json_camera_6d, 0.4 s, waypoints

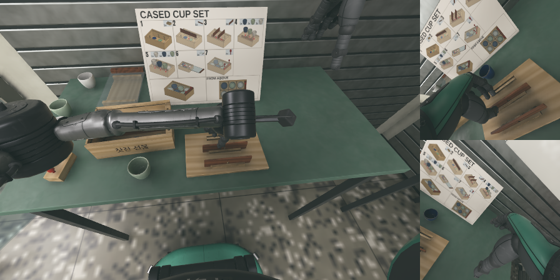R 225 -188 349, -2 59 81, -11 -80 59, 96, tips 15 -12 123, 21 106 124, 4 106 125, -13 107 122, -28 104 102. L 25 -4 481, -11 60 79, 12 80 -59, 22, tips 15 -28 125, 24 -65 125, 6 -66 125, -10 -40 66, -22 -39 60. Base. Camera 1259, 2 -59 -81
{"right": {"position": [0.225, -0.188, 0.349], "rotation": [-0.994, 0.075, -0.075, -0.105, -0.804, 0.585], "gripper": 0.096, "thumb": [0.015, -0.012, 0.123], "index": [0.021, 0.106, 0.124], "middle": [0.004, 0.106, 0.125], "ring": [-0.013, 0.107, 0.122], "little": [-0.028, 0.104, 0.102]}, "left": {"position": [0.025, -0.004, 0.481], "rotation": [0.987, -0.033, 0.160, 0.122, 0.799, -0.589], "gripper": 0.022, "thumb": [0.015, -0.028, 0.125], "index": [0.024, -0.065, 0.125], "middle": [0.006, -0.066, 0.125], "ring": [-0.010, -0.040, 0.066], "little": [-0.022, -0.039, 0.060]}, "base": [0.000, 0.000, 0.000]}

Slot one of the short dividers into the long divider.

{"right": {"position": [0.225, -0.188, 0.349], "rotation": [-0.994, 0.074, -0.075, -0.105, -0.804, 0.585], "gripper": 0.096, "thumb": [0.015, -0.012, 0.123], "index": [0.021, 0.106, 0.124], "middle": [0.004, 0.106, 0.125], "ring": [-0.013, 0.107, 0.122], "little": [-0.028, 0.104, 0.102]}, "left": {"position": [0.025, 0.005, 0.492], "rotation": [0.987, -0.034, 0.157, 0.121, 0.801, -0.586], "gripper": 0.012, "thumb": [0.015, -0.034, 0.125], "index": [0.024, -0.060, 0.125], "middle": [0.006, -0.061, 0.125], "ring": [-0.010, -0.040, 0.065], "little": [-0.021, -0.039, 0.060]}, "base": [0.000, 0.000, 0.000]}
